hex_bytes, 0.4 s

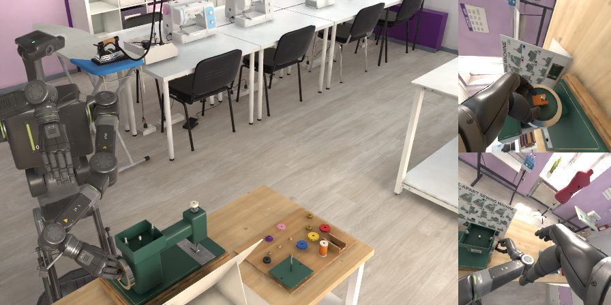R -469 744 1128, 0 100 0, 43 0 -91, 96, tips 15 -12 123, 21 106 124, 4 106 125, -13 107 122, -28 104 102. L -371 1098 1077, 50 74 46, -71 4 71, 16, tips 9 -26 123, 15 -70 125, 7 -45 63, -10 -43 56, -22 -42 51. Base. Camera 1280, 0 52 85, 100 1 0

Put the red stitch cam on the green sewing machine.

80080080080080080000080080080080080080080080080080080080080080080073D7F372C800800800CC583E82480E8008008008007FF86180482185F80182184A800800800
